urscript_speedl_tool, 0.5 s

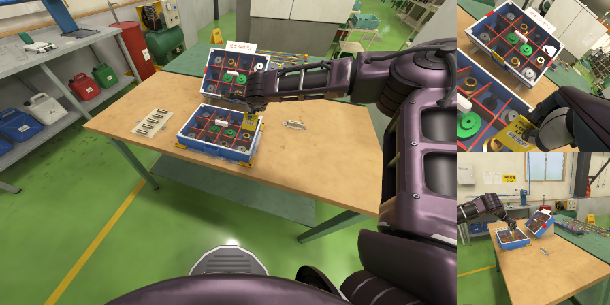R 82 364 460, -6 99 9, 33 -6 94, 0, tips 13 33 104, 20 43 106, 5 44 105, -9 35 47, -18 35 43. Base. Head 0 52. Camera 527, 0 79 62, 100 0 0

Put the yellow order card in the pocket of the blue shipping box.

speedl(in_tool([0.163, -0.165, 0.003, -0.02, 0.08, 0.01]), a=5)
rq_move(255)
set_thumb([0.000, 0.000, 0.000])
set_index([0.000, 0.000, 0.000])
set_middle([0.000, 0.000, 0.000])
set_ring([0.000, 0.000, 0.000])
set_little([0.000, 0.000, 0.000])
set_base([0.000, 0.000, 0.000])
set_head([0.00, 0.00])
